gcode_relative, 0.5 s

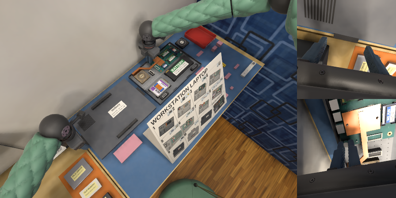R 830 -421 40, 0 0 -100, -100 -1 0, 9. L 730 115 67, 0 0 -100, -100 0 0, 80. Base. Camera 401 -6 793, 31 -29 -90, -71 -70 -2

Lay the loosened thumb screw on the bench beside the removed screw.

T1 G91 G1 X0.3 Y0.1 Z6.6 A0.0 B0.0 C0.0 S0.0
